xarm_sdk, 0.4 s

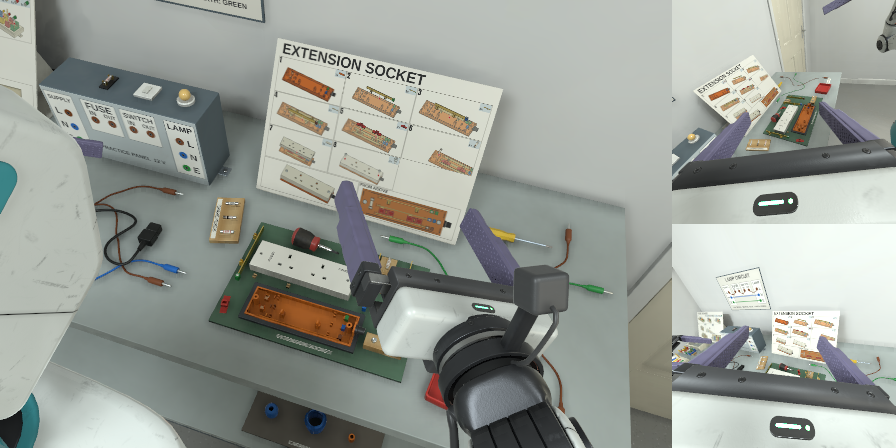R 390 -253 431, 84 49 -24, 40 -85 -34, 128. L 377 162 305, 49 -79 -36, -86 -51 -5, 128. Camera 51 -293 821, 59 21 -78, 36 -93 3
right.set_servo_cartesian([389.6, -253.2, 431.4, -125.1, -65.5, -27.0])
right.set_gripper_position(850)
left.set_servo_cartesian([376.9, 162.4, 305.0, -171.6, -68.6, -67.0])
left.set_gripper_position(850)

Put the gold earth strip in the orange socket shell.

right.set_servo_cartesian([406.5, -244.2, 422.4, -125.1, -65.5, -27.0])
right.set_gripper_position(584)
left.set_servo_cartesian([384.1, 166.2, 307.6, -173.2, -65.4, -63.0])
